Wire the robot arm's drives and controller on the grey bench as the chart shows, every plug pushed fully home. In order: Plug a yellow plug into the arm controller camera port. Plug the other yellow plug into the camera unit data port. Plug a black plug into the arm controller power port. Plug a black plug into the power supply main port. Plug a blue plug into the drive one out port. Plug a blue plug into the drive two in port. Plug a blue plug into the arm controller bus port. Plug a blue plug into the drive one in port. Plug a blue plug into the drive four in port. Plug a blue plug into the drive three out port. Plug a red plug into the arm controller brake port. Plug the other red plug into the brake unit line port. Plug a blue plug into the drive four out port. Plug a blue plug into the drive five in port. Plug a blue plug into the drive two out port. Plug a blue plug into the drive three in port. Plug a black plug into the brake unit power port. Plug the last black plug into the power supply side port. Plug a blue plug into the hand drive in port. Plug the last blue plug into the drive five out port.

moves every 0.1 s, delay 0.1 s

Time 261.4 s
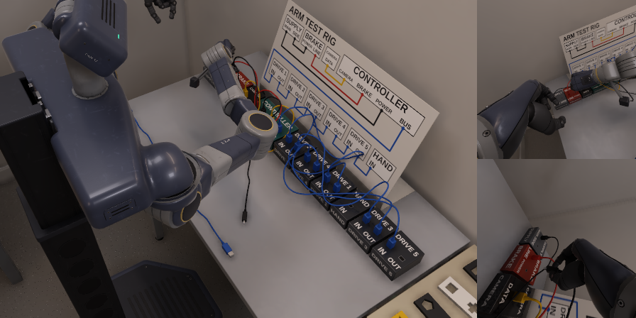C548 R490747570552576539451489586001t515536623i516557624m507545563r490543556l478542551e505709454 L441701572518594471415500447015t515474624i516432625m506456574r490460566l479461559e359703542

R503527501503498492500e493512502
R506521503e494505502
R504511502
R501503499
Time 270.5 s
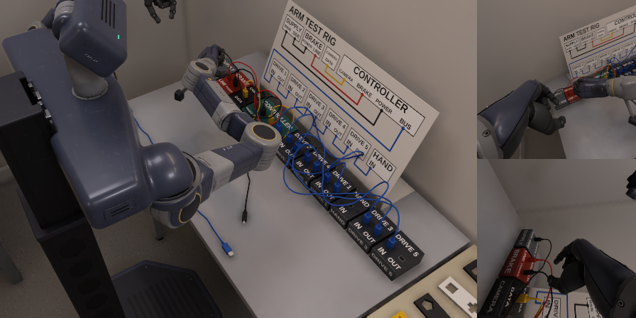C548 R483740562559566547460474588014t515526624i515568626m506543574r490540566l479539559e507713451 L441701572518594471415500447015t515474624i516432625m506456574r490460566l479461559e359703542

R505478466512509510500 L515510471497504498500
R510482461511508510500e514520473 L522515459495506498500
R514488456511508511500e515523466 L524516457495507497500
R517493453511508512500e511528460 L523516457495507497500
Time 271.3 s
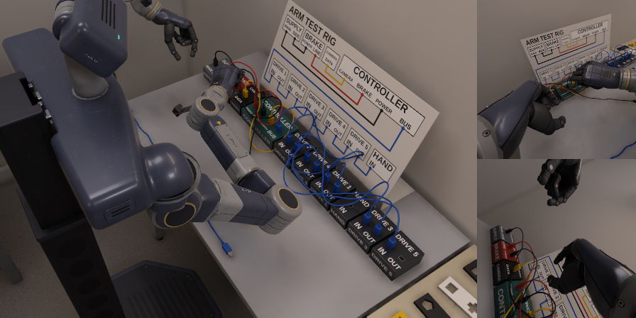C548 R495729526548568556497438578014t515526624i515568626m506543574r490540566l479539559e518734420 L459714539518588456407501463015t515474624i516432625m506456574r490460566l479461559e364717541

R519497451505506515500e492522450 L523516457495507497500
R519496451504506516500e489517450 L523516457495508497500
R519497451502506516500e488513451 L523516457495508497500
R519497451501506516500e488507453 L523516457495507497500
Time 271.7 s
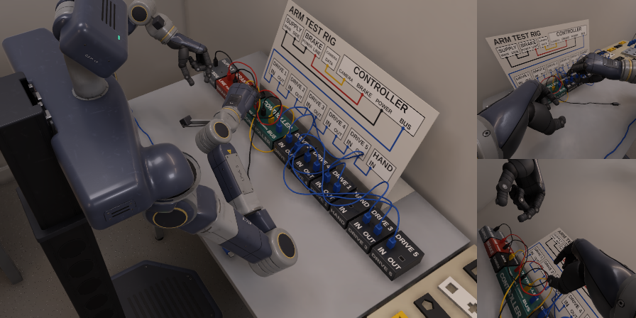C548 R503727504537573558519433571014t515526624i515568626m506543574r490540566l479539559e514743397 L469721520516583447403502474015t515474624i516432625m506456574r490460566l479461559e371725542

R519497451500506517500 L523516457496507497500
R520496452498506517500 L524516457496507497500e524514502
R520496452497506517500 L524517457495507497500e524514500
R519497452495506516500 L523517458495507497500e526515499
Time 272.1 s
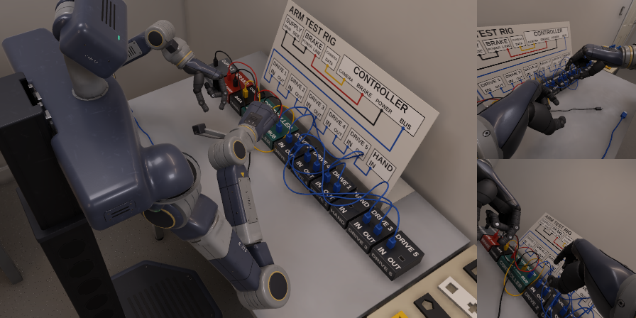C548 R511725483523580555542441568014t515526624i515568626m506543574r490540566l479539559e509745376 L480729501513578439401505485015t515474624i516432625m506456574r490460566l479461559e381731543

R519496452494506516500 L523516458496507497500e529515498
R519496452494507516500 L523517458496507497500e530515496
R520496452494507515500 L523518459496507497500e530514495
R519496453493507514500 L521519461496507498500
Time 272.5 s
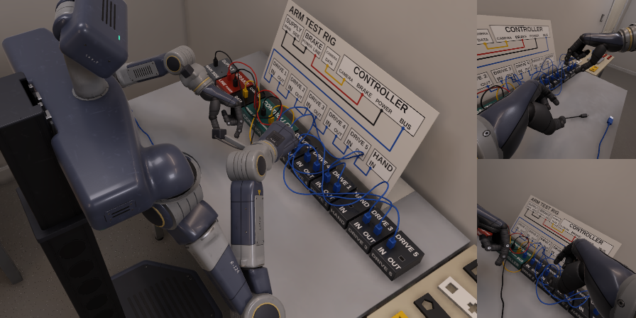C548 R520724461508588547562459567014t515526624i515568626m506543574r490540566l479539559e505738358 L490736481508573432400508497015t515474624i516432625m506456574r490460566l479461559e394738542

R519495453492508514500 L519521464497508498500
R520495453492508514500 L517523467498508499500
R520495453492508514500e492479477 L515526470500507502500
R519495453491509513500e494476479 L510530476502504504500
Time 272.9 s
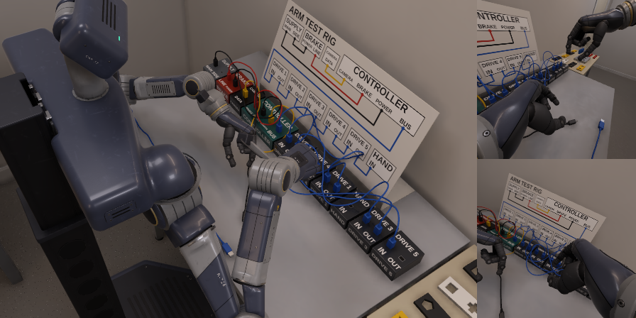C548 R528722440493592537576481562014t515526624i515568626m506543574r490540566l479539559e500731346 L498746465500570429401509509015t515474624i516432625m506456574r490460566l479461559e407743538

R519496453491510512500e494478482 L504536483504501506500
R514496464493507509500 L500539487505499506500
R506497484497503505500 L498540488504499504500e499508490
L498530491502499502500e497506492
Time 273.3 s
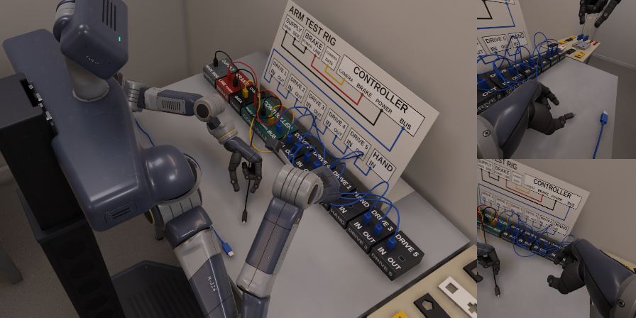C548 R535720422482594529585500553014t515526624i515568626m506543574r490540566l479539559e496722338 L500762457492574433401500512015t515474624i516432625m506456574r490460566l479461559e413746535

L498513497
hold
L499499501
hold
hold
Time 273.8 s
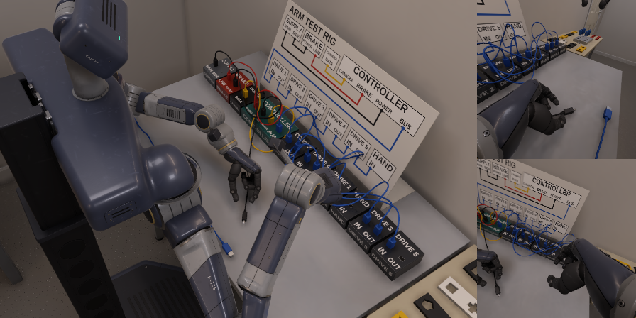C548 R535720422482594529585500553014t515526624i515568626m506543574r490540566l479539559e496722338 L500768456492575434401499511015t515474624i516432625m506456574r490460566l479461559e412748533

hold
R499501501 L498500501
hold
R499500501 L498499501
hold
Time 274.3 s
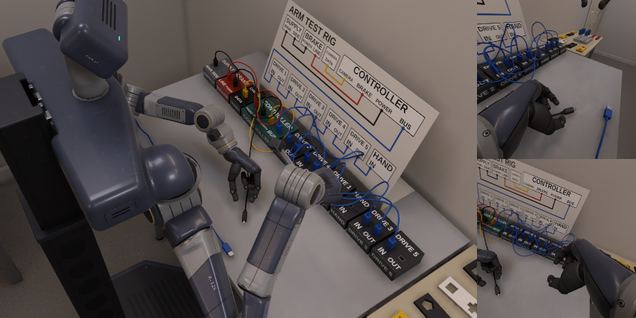C548 R535721422482594529585500553014t515526624i515568626m506543574r490540566l479539559e496722338 L500768456492575434401499511015t515474624i516432625m506456574r490460566l479461559e412748533

hold
L500504490t500498500i500503500
L501508480500499500500t500494499i500505499r500500499
L501510480t500499500i500502500r499500500
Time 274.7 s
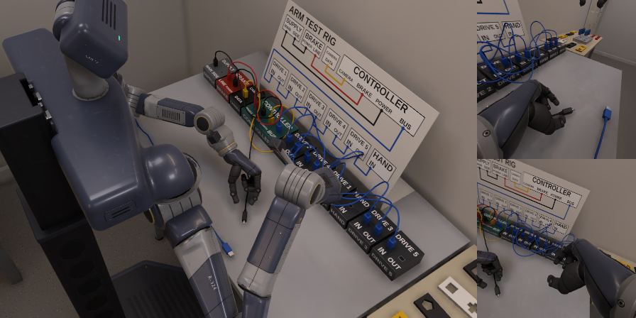C548 R535721422482594529585500553014t515526624i515568626m506543574r490540566l479539559e497722338 L500770453492575434401499511013t515473624i516433625m506456574r490460566l479461559e413748532

L500511486t500496499i500504499m500500499r500500499
L499511493499499499500t501489497i501511497m500500497r500500497l500499498
L499509498t500498501i500502501m500500501r500500501l500500501
L499505501500500500500t499501502i499499502r500500501l500500501
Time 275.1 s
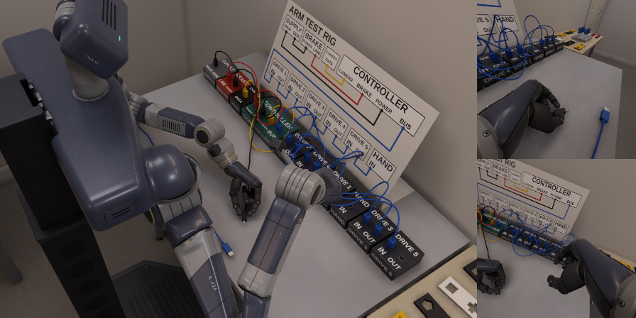C548 R535721422482594529585500553014t515526624i515568626m506543574r490540566l479539559e497722338 L500774448493574433400499509001t516465622i516441623m506456572r490460564l479461558e413752527

L499503501t499500500i500499500m500500501
Lt501484495i502516495m500500497r500500497l500500498
Lt503474490i505525490l501500497
Lt502483494i503516494m500500497r500500497
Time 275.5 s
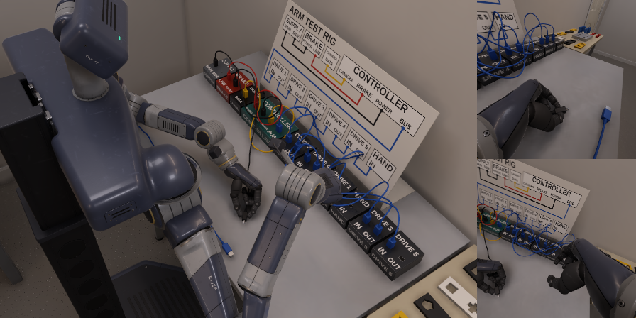C548 R535721422482594529585500553014t515526624i515568626m506543574r490540566l479539559e497722338 L500776448493574433400499510000t515464623i516442624m506456572r490460564l478461558e413752527

Lt501491497i502509497m500500497r500500497l501499497
Lm500500497r500500497
Lm500500497r500500497l500500498
Li501509497m500500497r500499497l500500498
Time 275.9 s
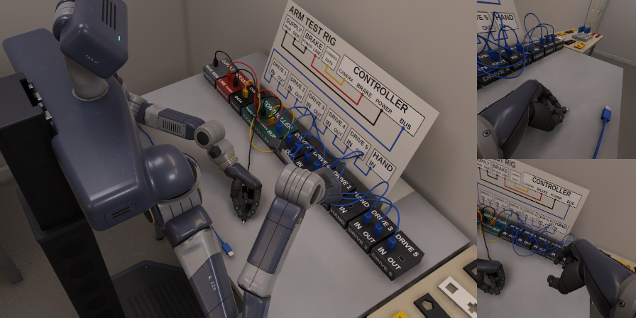C548 R535721422482594529585500553014t515526624i515568626m506543574r490540566l479539559e497722338 L500776448493574433400499510001t515465623i516442625m506456569r490460560l479460555e413752527

hold
Lt501493498i501507498m500500498
Lt500498499i500502499m500500501r500501501
L499499500t500501500i500499500l500500501
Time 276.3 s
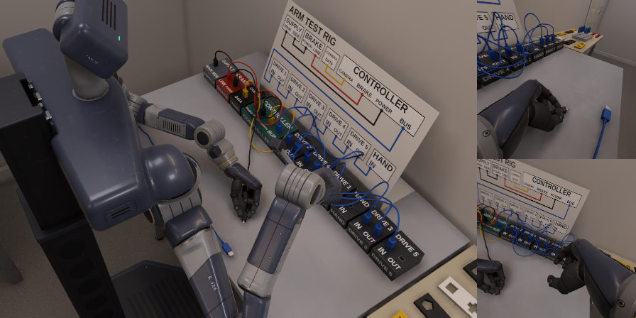C548 R535721422482594529585500553014t515526624i515568626m506543574r490540566l479539559e497722338 L500776448493574433400499510001t515465623i516441625m506456566r490459558l479460553e413752527

Lt500502500i500498500
hold
Lt500501500
hold
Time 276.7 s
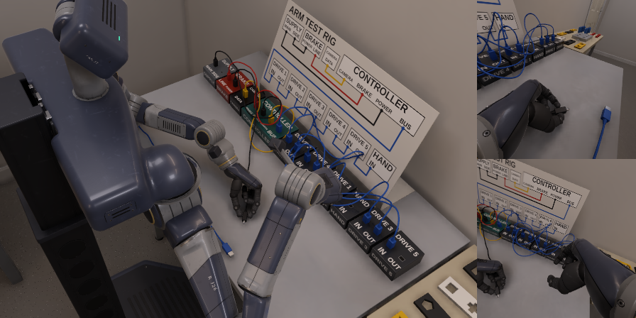C548 R535721422482594529585500553014t515526624i515568626m506543574r490540566l479539559e497722338 L500775448493574433400499510005t515467624i516439625m507456567r490460559l478460554e413752527

Lt500501500i499499500m500500502r500500502l500500502
Lt500502500i499498500
Lt500502501m500500502r500500502
Lt500498501i500502501m500500505r500500505l501501504
Lt500497501
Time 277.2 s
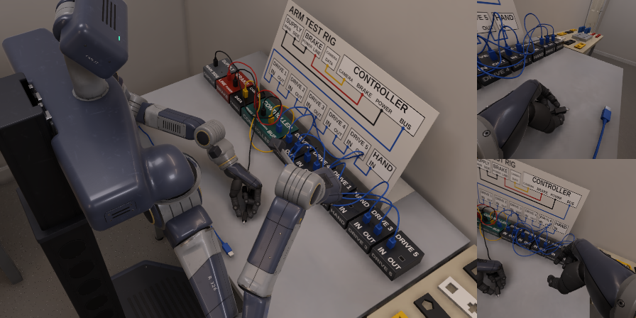C548 R535721422482594529585500553014t515526624i515568626m506543574r490540566l479539559e497722338 L500775448493574433400499510007t515469624i516438625m507456569r490460561l478460556e413752527

Lt500495500i500505500
Lt500494500i501507500l500500501
Lt500498499i500503499
Lt501489496i502511495m500500499r500499499l500500499
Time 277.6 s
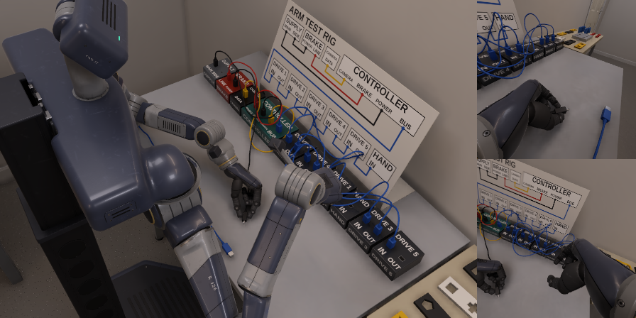C548 R535721422482594529585500553014t515526624i515568626m506543574r490540566l479539559e497722338 L500775448493574433400499510002t515466625i516441626m507456574r490460566l479461559e413752527

Lt503479492i504520491m500500497r500500497l500500497
Lt503473488i505526488l501500497
Lm500500497r500500497l501499497
Lm500500497r500500497
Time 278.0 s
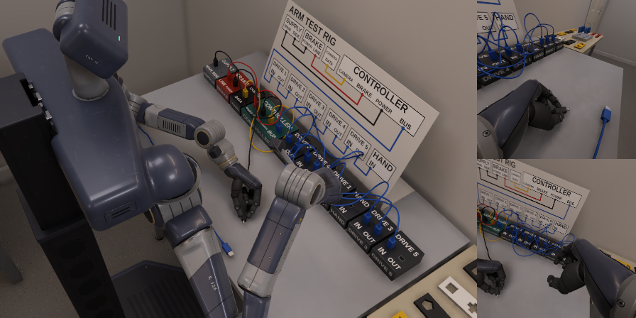C548 R535721422482594529585500553014t515526624i515568626m506543574r490540566l479539559e497722338 L500775448493574433400499510000t515464624i518442625m507456571r491460563l479461557e413752527

Lt504475490m500500497l500500498
Lt505476490m500500497r500500497l500500498
hold
Lt505475489m500500497r499499497l500499498
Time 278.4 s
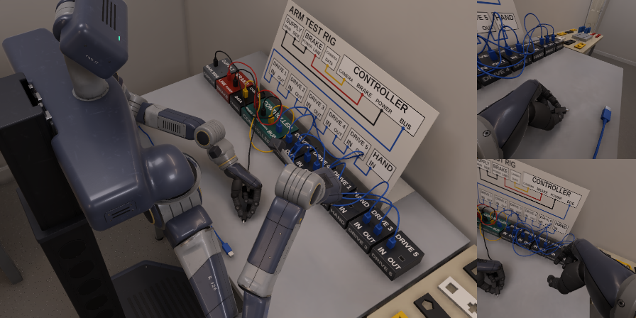C548 R535721422482594529585500553014t515526624i515568626m506543574r490540566l479539559e497722338 L500775448493574433400499510000t514464624i516442625m507456568r491460560l479460554e413752527

hold
Lm500500497l500499498
hold
Lm500499498r500499499l500499499
hold
L499497501
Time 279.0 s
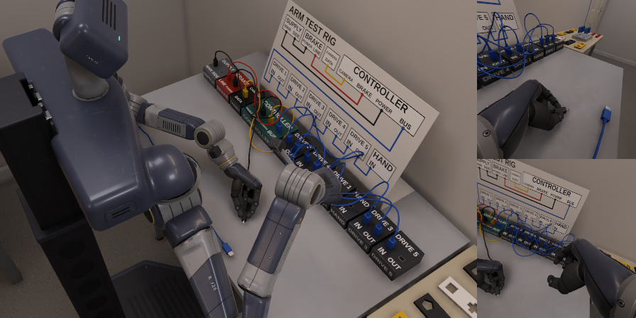C548 R535721422482594529585500553014t515526624i515568626m506543574r490540566l479539559e497722338 L500775448493574433400499510000t514464624i516442625m507455563r490459557l478459551e413752527

L498486501r500498499
L497473502500500499500
L495462506502501496500e506491512
L492454509504502492500e505488516
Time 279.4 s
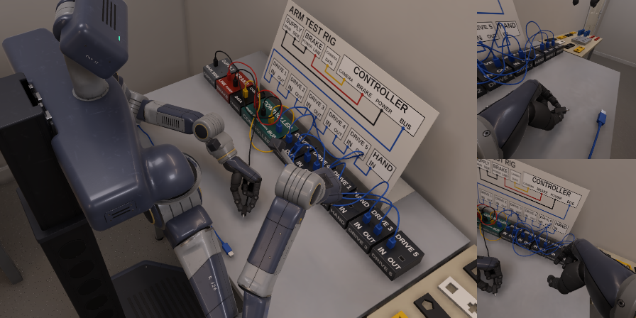C548 R535721422482594529585500553014t515526624i515568626m506543574r490540566l479539559e497722338 L500767449494575434400500510000t514464624i516442625m507455563r490457556l478458551e414751528

L490450511505503489500e503486517
L489450513505503487500e502485517
L489453517506503487500
L489459521506503487500
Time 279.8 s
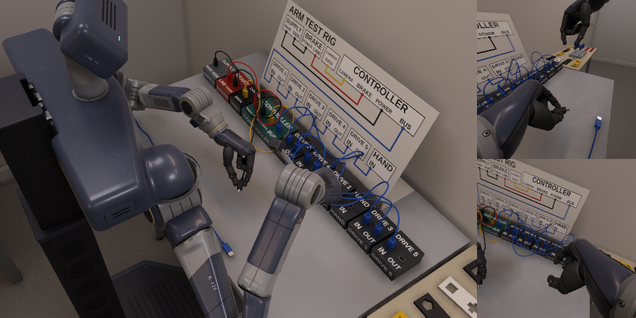C548 R535721422482594529585500553014t515526624i515568626m506543574r490540566l479539559e496722338 L496746454505580440402517514000t514464624i516442625m507455563r490457556l478458551e416745535

L489466526507503487500
L489472531507503486500
L490479536507502486500
L490486541507502487500
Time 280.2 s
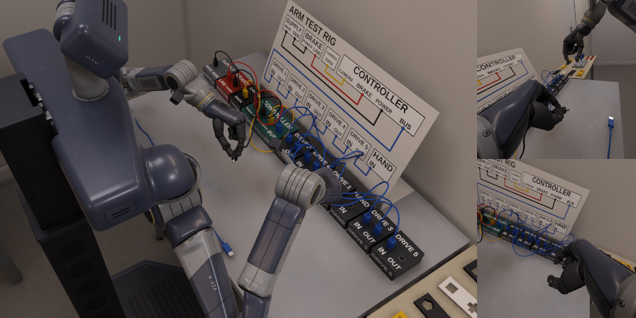C548 R535721422481594529585500553014t515526624i515568626m506543574r490540566l479539559e497722338 L493731467520583449409535521000t514464624i516442625m507455563r490457556l478458551e409739542

L490492546507502487500t506475489
L490496550508501487500e452499489
L491499551509501488500
L491500551509501488500
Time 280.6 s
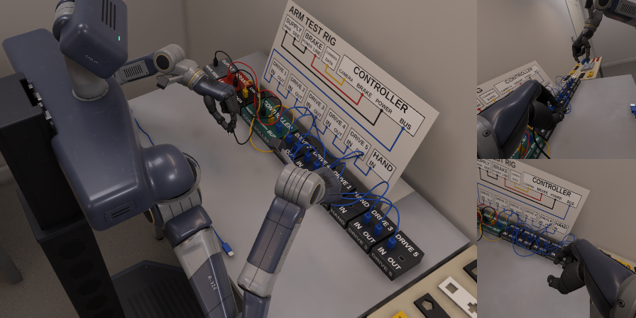C548 R535721422482594529585500553014t515526624i515568626m506543574r490540566l479539559e497722338 L489728489536583458417549527000t516464624i516442625m507455563r490457556l478458551e388737541

L491500551509501488500
L490500551510500488500
L490500551511500489500e489505488
L491500551512500490500t502475489e494501495
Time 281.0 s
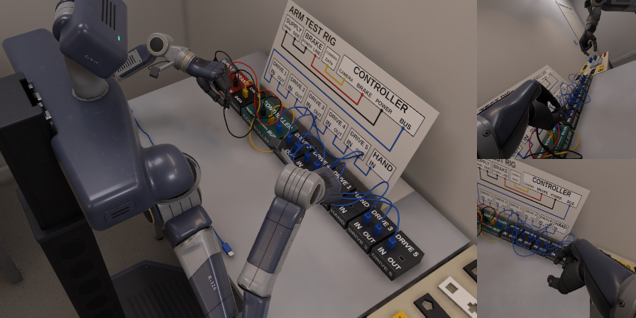C548 R535721422482594529585500553014t515526624i515568626m506543574r490540566l479539559e497722338 L486728512551580470428560535000t518464624i516442625m507455563r490457556l478458551e377741531

L491500551513500491500e498500498
L491500551513500491500e500499501
L491500551514500492500e501496505
L492499550514499494500t501475490e502493509
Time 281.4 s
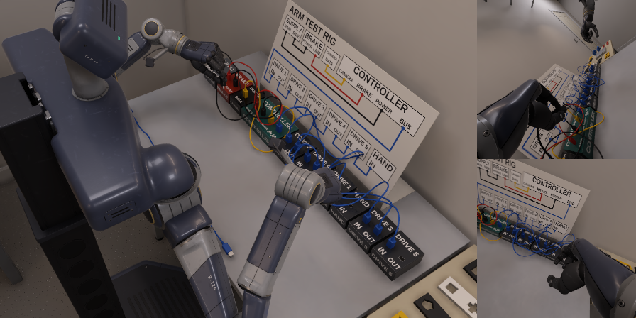C548 R535721422482594529585500553014t515526624i515568626m506543574r490540566l479539559e497722338 L483728536563576485437562547000t518464624i516442625m507455563r490457556l478458551e375742530

L492499550514499495500e503490513
L492500551515500496500e504488515
L492500550516501497500e505486517
L492501549516501499500e506484517
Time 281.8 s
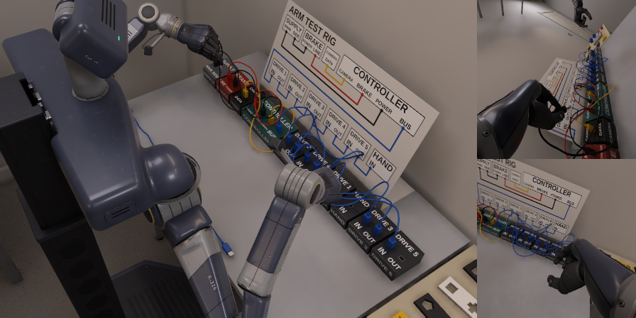C548 R535721422482594529585500553014t515526624i515568626m506543574r490540566l479539559e497722338 L480728560569573502441554560000t517464624i516442625m507455563r490457556l478458551e377738535

L493504545515501500500e506485516
L495509540515501501500e506487513
L496514535516501501500e507490511
L497519530516502502500
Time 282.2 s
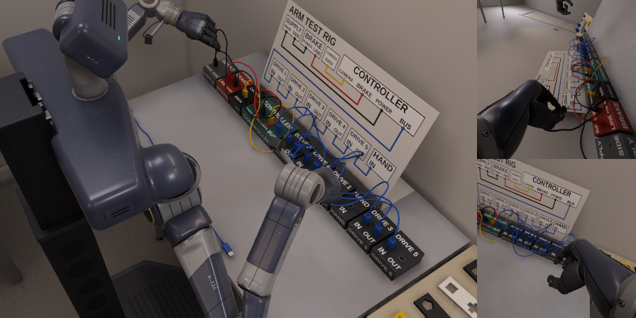C548 R535721422482594529585500553014t515526624i515568626m506543574r490540566l479539559e497722338 L477731580569570517442539572000t517464624i516442625m507455563r490457556l478458551e379731542

L499528520515503503500t500475489
L500536512515503504500
L502542506514504504500e503509495
L503544502512504503500e503510494
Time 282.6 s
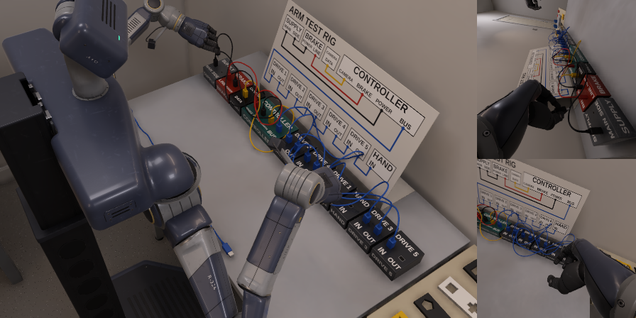C548 R535721422482594529585500553014t515526624i515568626m506543574r490540566l479539559e497722338 L477745589567568530445518581000t515463624i516442625m507455563r490457556l478458551e382732543

L504537502507502502500
L506525503
L504513502
hold
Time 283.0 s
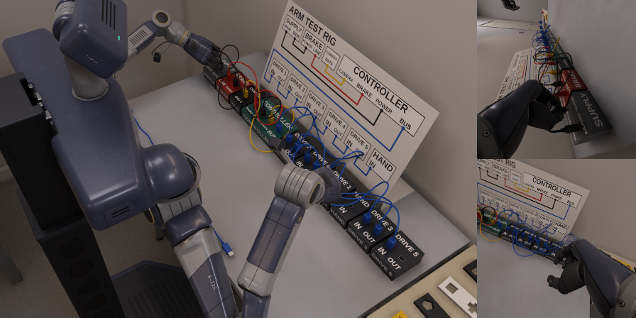C548 R535721422482594529585500553014t515526624i515568626m506543574r490540566l479539559e497722338 L480759591566567533447510584000t514463624i516442625m507455563r490457556l478458551e385735541

hold
hold
Lt504476489i505526487
hold
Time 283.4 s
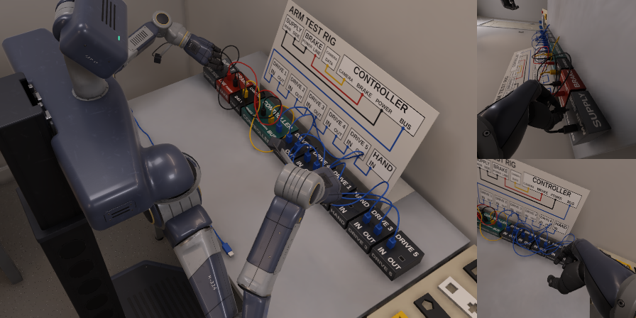C548 R535721422482594529585500553014t515526624i515568626m506543574r490540566l479539559e497722338 L480760591566567534447510584000t514463624i516442625m507455563r490457556l478458551e385736541

L500499499
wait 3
L500499499
L500500498
L500502498
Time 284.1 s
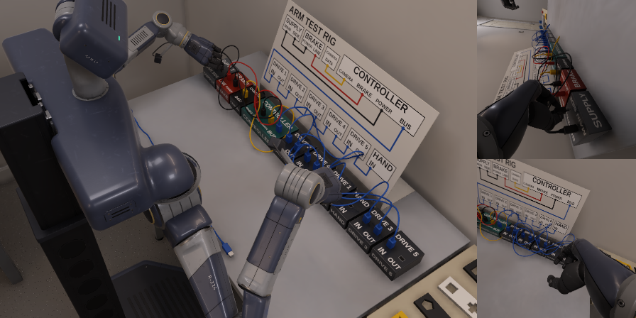C548 R535721422482594529585500553014t515526624i515568626m506543574r490540566l479539559e497722338 L480760591566567534447510584000t514464624i516443625m507455563r490457556l478458551e385736541

L499503499
L499504500
L499505501
Lt505475489i505525488
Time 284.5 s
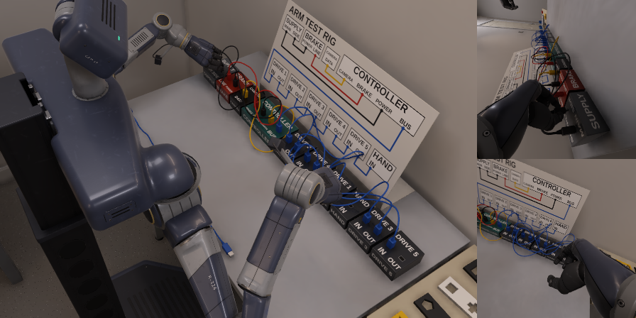C548 R535721422482594529585500553014t515526624i515568626m506543574r490540566l479539559e497722338 L480761590566567534447510584000t514464624i516442625m507455563r490457556l478458551e385736540

hold
hold
L500503500499500500500t507467484i507533482
L499504501t507465482i507535480
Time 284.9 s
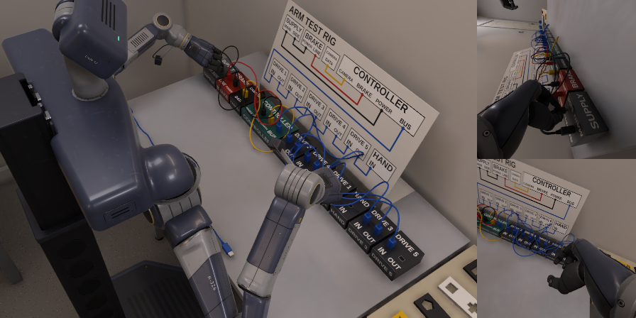C548 R535721422482594529585500553014t515526624i515568626m506543574r490540566l479539559e497722338 L480761590567567533447511584000t514464624i516442625m507455563r490457556l478458551e386737540

L499505501498500499500
L499507502497500498500i508535480
L499509503497500498500
L499512503497500499500
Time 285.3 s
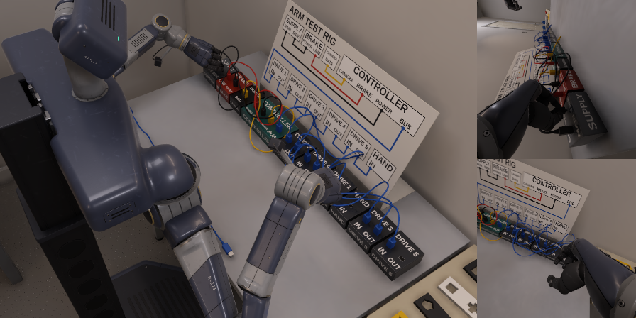C548 R535721422482594529585500553014t515526624i515568626m506543574r490540566l479539559e497722338 L480762591569566531448515584000t513463623i516442625m507455563r490457556l478458551e386737540

L499514504496500499500
L498515504
L499511504498499500500
Lt508467483i508537479
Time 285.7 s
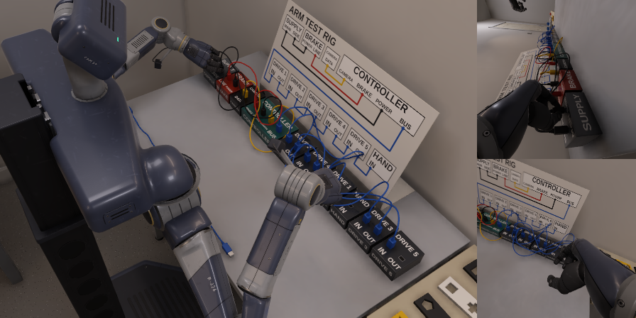C548 R535721422482594529585500553014t515526624i515568626m506543574r490540566l479539559e497722338 L480764591571565528449520584000t511461622i516440626m507455563r490457556l478458551e388738540

hold
hold
hold
L501503500504500504500t507476489i506530486
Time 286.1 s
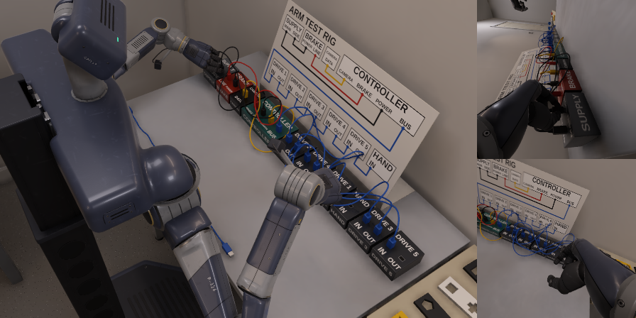C548 R535721422482594529585500553014t515526624i515568626m506543574r490540566l479539559e497722338 L479764591571565528448521583000t510460622i515440626m507455563r490457556l478458551e388738540

L502498497508500506500t503492497i502511496e491496500
L501498497506500504500t499500500i500499500
Lt499501499i500497500
Lt499501499i499496500
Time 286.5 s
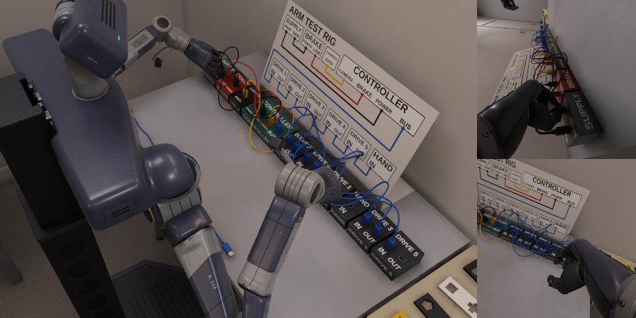C548 R535721423482594529585500553014t515526624i515568626m506543574r490540566l479539559e497722338 L480763591567567533447512584001t510463623i515439626m507455563r490457556l478458551e386737540

Lt500502499i500496500
Lt502509501i499494500m500501505r500502504l501502502
L500499499t504511502i500496500m500501504r500501503l501503503
Lt504508502m500501507r500502506l500502505
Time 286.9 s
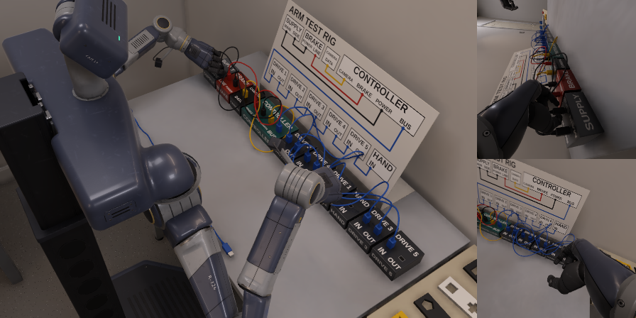C548 R535721422482594529585500553014t515526624i515568626m506543574r490540566l479539559e497722338 L480763590567566533448512584010t511469623i515433626m507456565r490458558l479460552e386737540

R503500492 L497496498m499500504r500500504
R514500476 L491489496t501500500m499499504r500500504l500500503
R523499462 L486481493499499501500i500501500m500500502r500500502
R526499456e486501493 L485472492497499503500m500500502r500500502l501500502
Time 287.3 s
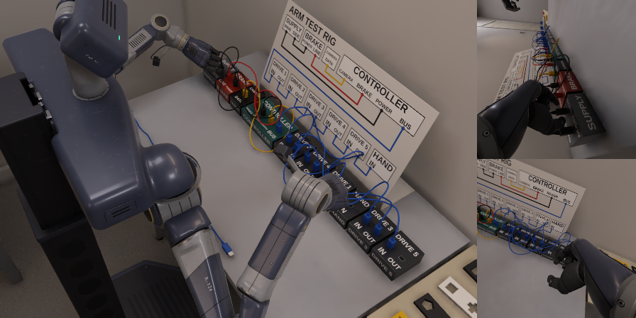C548 R539721416482594529585500553014t515526624i515568626m506543574r490540566l479539559e494723337 L478760589567567533447512584016t514475624i515431626m506456571r490459563l478461557e384737539

R526500456e489498493 L486464492495499506500m500500502r500500502
R526500457e493496495 L487459491491498509500m500500502l500500502
R521500464 L488458487489497512500m500500502r500501501l500500501
R510500481 L491461481488497513500r500501501e493471515
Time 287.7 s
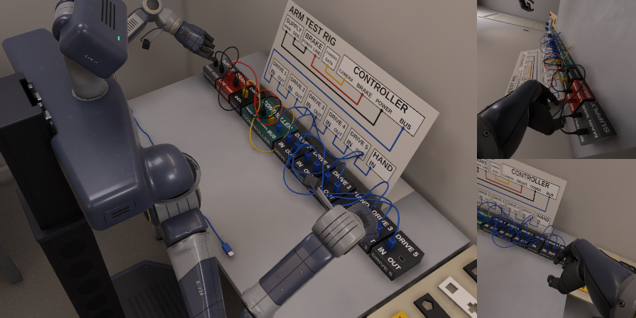C548 R551721397481594529585500553014t515526624i515568626m506543574r490540566l479539559e489723334 L471744585558577527443514581015t514474624i515432626m506456573r490459565l479461559e379730542

R502499495 L495467474488496513500m500500501e494474512
R499499500 L497473468489495513500e496478509
L499479464489495513500e497482507
R499500500500500499500 L501486458489495513500e497486505
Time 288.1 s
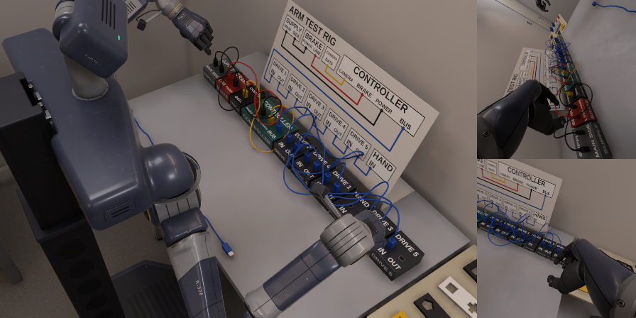C548 R552721394482594529585500553014t515526624i515568626m506543574r490540566l479539559e489722334 L469731573539591516435515575015t514474624i515432626m506456574r490460566l479461559e376719548

L504493454490494513500e499489504
L505498452490493513500e501491504
L505502450490492512500e503492504
L505505450490491512500e503494504
